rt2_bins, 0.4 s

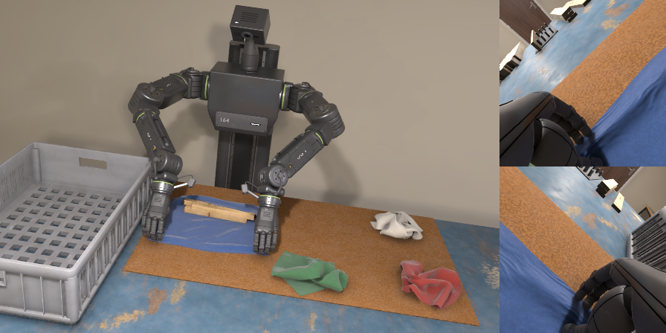R 707 -140 12, 0 0 -100, 100 0 0, 27, tips 13 19 104, 18 59 105, 3 57 105, -10 55 102, -23 59 92. L 697 141 13, 0 0 -100, -100 0 0, 24, tips 12 -19 105, 18 -56 105, 3 -55 105, -11 -56 102, -23 -57 92. Base. Camera 1905 178 807, -91 -7 -41, -12 99 10

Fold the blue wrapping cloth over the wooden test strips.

0 126 128 128 128 128 128 210 128 132 128 128 124 128 128 123 128 128 123 128 128 121 128 126 128 127 128 128 128 228 128 124 128 128 133 128 128 133 128 128 133 128 128 133 128 128 128 128
